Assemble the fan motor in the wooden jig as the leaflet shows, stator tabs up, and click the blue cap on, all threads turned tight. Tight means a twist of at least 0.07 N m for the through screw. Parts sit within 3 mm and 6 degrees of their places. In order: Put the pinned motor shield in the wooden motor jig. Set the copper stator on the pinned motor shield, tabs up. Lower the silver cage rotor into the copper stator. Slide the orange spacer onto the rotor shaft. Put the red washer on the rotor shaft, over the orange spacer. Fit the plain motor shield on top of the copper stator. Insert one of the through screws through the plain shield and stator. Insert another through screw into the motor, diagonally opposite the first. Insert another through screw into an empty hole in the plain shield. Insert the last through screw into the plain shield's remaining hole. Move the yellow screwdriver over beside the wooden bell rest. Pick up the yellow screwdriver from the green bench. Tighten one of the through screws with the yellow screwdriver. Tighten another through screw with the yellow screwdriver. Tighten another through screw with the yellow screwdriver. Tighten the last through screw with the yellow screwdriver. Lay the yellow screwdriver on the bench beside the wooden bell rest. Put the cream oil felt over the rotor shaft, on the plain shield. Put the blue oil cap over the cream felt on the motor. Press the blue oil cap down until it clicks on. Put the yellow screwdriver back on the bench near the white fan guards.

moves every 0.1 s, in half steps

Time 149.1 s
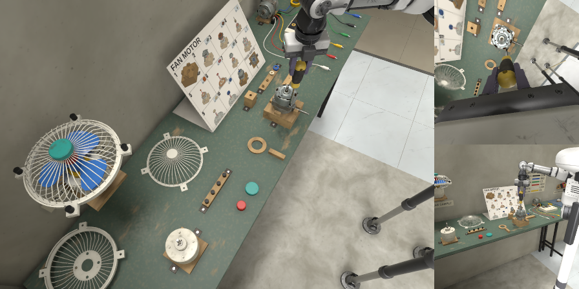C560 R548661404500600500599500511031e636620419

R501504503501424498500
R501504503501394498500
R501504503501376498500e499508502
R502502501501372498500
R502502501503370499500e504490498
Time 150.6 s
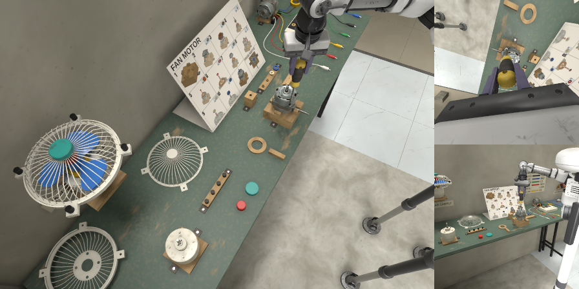C560 R549661405500600500401500486031e635624420

R497502501502370501500e500498500
R497502501502370501500e500500500
R497502501500370500500e503496499
R498506499500372500500
R498510499500380500500
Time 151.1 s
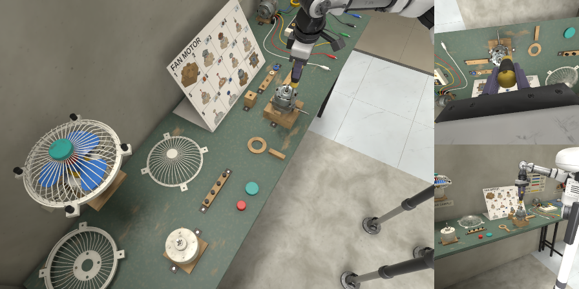C560 R548661405500600500468500405031e635624420

R498510499502420501500
R497510501500466500500
hold
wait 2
R500500500
R500490500
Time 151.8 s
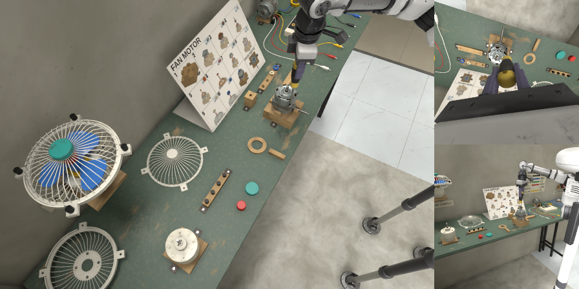C560 R548661404500600500493500400031e634626421

hold
R500492500
R500498500500500500500
hold
hold
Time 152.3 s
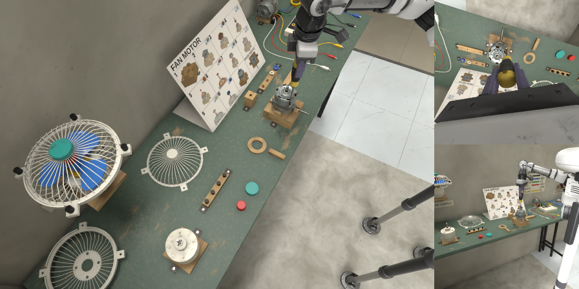C560 R548660404500600500493500400031e634626421

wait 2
R502502501
R502504501
R502508501
R500510500
R500512500500508500500
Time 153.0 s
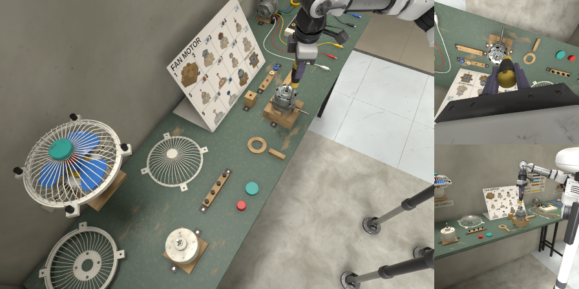C560 R548661405500600500493500400031e634627421

R500510500500548500500e506486497
R499510502500594500500e511472493
R499510502500624500500
R501510503500630500500
R501510503500630500500
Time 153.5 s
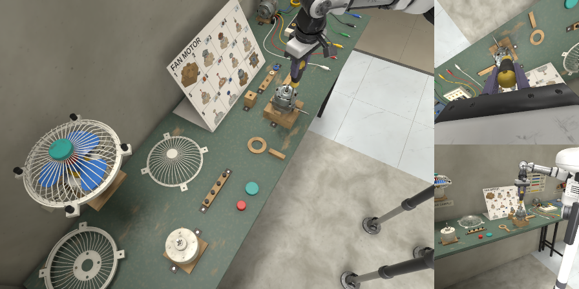C560 R549661405500600500420500440031e636620419

R501510503500624500500
R499510502500598500500
R500510500500568500500
R500510500500548500500
R500510500500544500500e500510504
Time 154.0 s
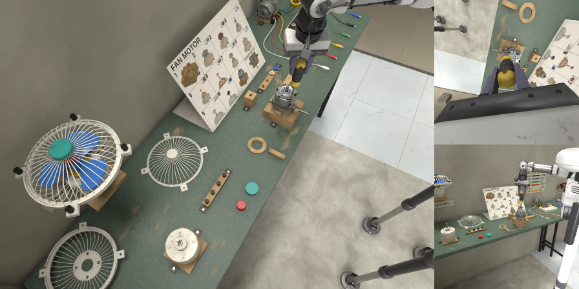C560 R549661405500600500400500504031e638614417

R499510502500544500500e501516507
R499510502500550500500
R499510502500576500500e503498499
R500510500502606501500e502500501
R500510500500624500500e501504503
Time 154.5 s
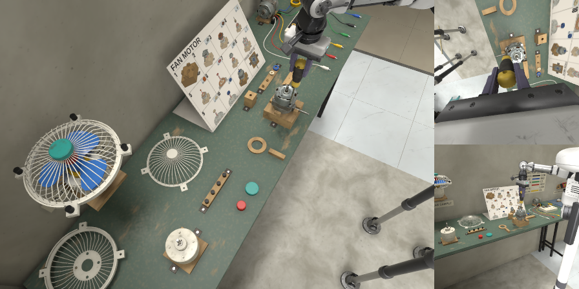C560 R549661405500600500423500564031e638615417

R502510501500630500500e501506503
R500510500500630500500e502506501
R500510500501630498500e499506502
R500510500501630498500e501494498
R500510500501626498500e503502502
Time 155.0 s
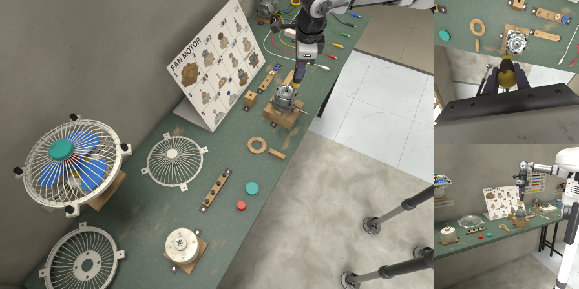C560 R549661404500600499523501597031e638615417

R500510500501598498500e502504501
R500510500501568498500
R500510500501548498500
R502510501501544498500e502500501
R501510503501544498500e498518508
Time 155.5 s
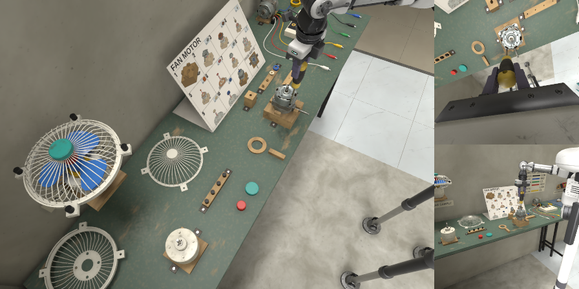C560 R549661404499600500570501572031e638614417

R501510503501550498500e496516507
R499510502501576498500e498498499
R500510500501606498500e498498499
R500510500501626498500e501496498
R499510502501624498500e498508503
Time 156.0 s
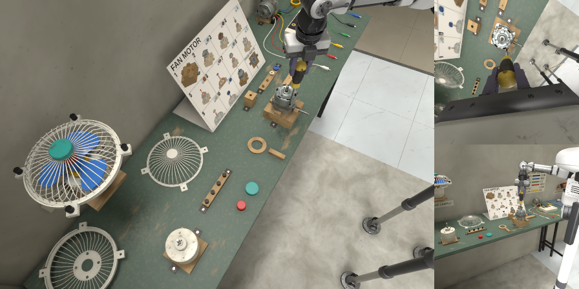C560 R549661404499600500600501500031e638615417

R499508502500598500500e499506502
R499508502501566498500
R500506500501548498500
R500504500501544498500
R502502501500544500500e500500500
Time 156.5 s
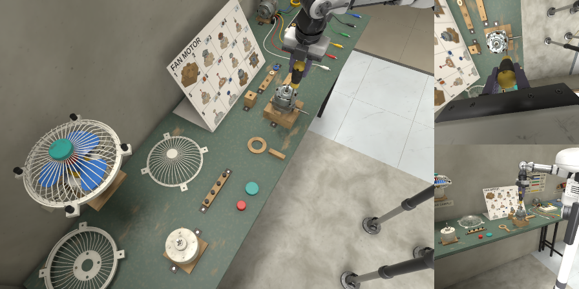C560 R548661404500600500586500449031e638614417

R501500503500532500500e495520509
R500500500500478500500
R500500500501416498500
R502500501501380498500e493524508
R502500501501372498500
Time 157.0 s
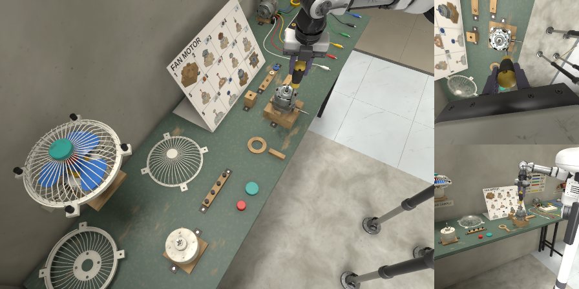C560 R548661404500600499600500495031e636620419

R502500501501372498500
R502500501501372498500
R502500501501372498500e499504502
R502500501500370500500
R502500501500370500500e504488498
